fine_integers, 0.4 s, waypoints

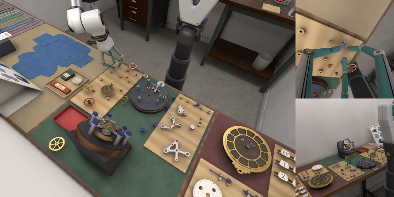R 266 -304 911, -28 7 -96, -95 13 29, 27, tips 0 -20 200, 17 10 199, -18 10 199. Camera 827 175 1547, -56 -25 -79, -50 86 8
26620,-30421,91050,19361,-22272,-3621,2720,0,-1960,19951,1745,972,19943,-1764,1030,19930

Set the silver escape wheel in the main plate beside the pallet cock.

29083,-31047,91643,15682,-21324,-7037,1264,0,-1116,19800,834,480,19742,-942,540,19731
